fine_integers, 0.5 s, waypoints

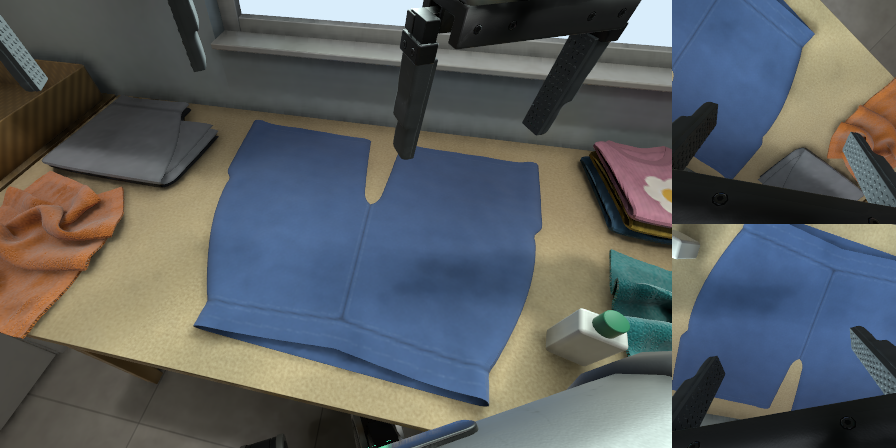R 288 -183 288, 0 0 -100, 0 100 0, 110. L 395 83 325, 0 0 -100, 0 100 0, 110. Base. Head -15 52. Camera 112 -20 434, 60 -16 -79, -26 -97 0
28820,-18270,28794,-2,31410,1,11000,39533,8254,32451,-18,31410,-16,11000,0,0,0,-2634,9067

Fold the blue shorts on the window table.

28843,-18270,25779,-3,31412,1,11000,39544,8253,29420,-15,31415,-12,11000,1,1,4,-2646,9086
